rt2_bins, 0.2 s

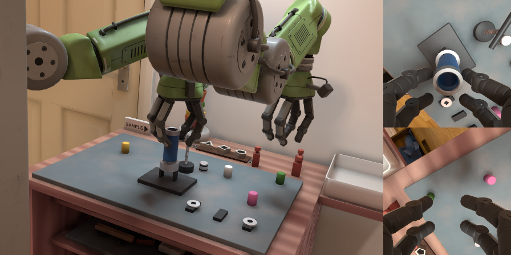R 575 -222 149, 0 0 -100, -89 45 0, 33, tips 18 -25 147, 18 25 147, -18 25 147, -18 -25 147. L 448 -15 128, 0 0 -100, 80 -59 0, 34, tips 18 25 147, 18 -25 147, -18 -25 147, -18 24 146. Base. Camera -316 -377 429, 87 37 -31, 42 -90 10

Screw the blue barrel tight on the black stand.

0 128 128 128 128 128 128 188 128 128 128 128 128 128 128 128 128 128 128 128 128 128 127 128 128 126 203 128 125 128 128 130 128 128 130 128 128 129 128 128 128 128
